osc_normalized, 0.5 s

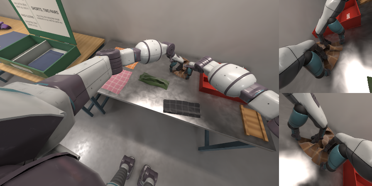R 881 -108 21, 1 0 -100, 99 12 1, 47, tips 21 25 153, 30 92 155, 6 92 154. L 897 7 21, 0 -2 -100, -61 79 -2, 42, tips 21 -27 153, 30 -90 155, 6 -90 155. Base. Head 24 57. Camera 154 29 671, 49 22 -84, 41 -91 0

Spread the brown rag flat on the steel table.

[-0.002, 0.002, -0.004, 0.000, 0.000, 0.000, 0.67, 0.005, 0.119, -0.022, 0.000, -0.080, -0.015, 0.000, -0.050, -0.011, -0.001, 0.004, -0.003, 0.000, 0.000, 0.000, 0.71, 0.006, -0.114, -0.019, 0.000, 0.075, -0.014, 0.000, 0.044, -0.012, 0.000, 0.000, 0.000, 0.000, 0.000]
